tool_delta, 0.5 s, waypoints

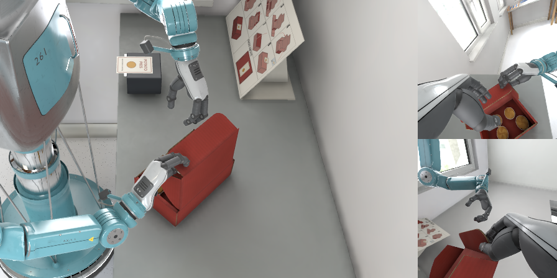R 35 943 643, 69 33 64, 24 -94 22, 0, tips 18 44 122, 19 58 124, 4 55 124. L 26 864 737, -27 96 -8, -75 -15 65, 41, tips 15 -19 124, 21 -75 126, 4 -75 125. Base. Camera 1956, 9 79 61, 99 -11 0

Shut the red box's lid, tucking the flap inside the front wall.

R500497503501500500500t498517492i500485494m501495498 L484412527493503498500t500500500i500500500m500500500 B500500500
